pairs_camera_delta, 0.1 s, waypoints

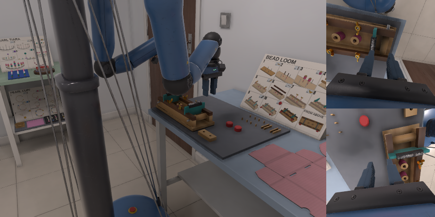R 207 -73 1112, 2 92 39, -87 21 -45, 32. L 34 -126 1241, 5 91 40, -50 -32 80, 33. Base. Camera 515, -2 -92 -39

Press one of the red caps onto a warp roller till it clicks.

R: position x=+0 y=+0 z=+0 rotation rx=+0.0 ry=+0.7 rz=+0.2 | L: position x=-5 y=-6 z=+6 rotation rx=+0.0 ry=+0.3 rz=-0.4 grip=+9 | base forward=-1 left=+0 turn_left=+0.0
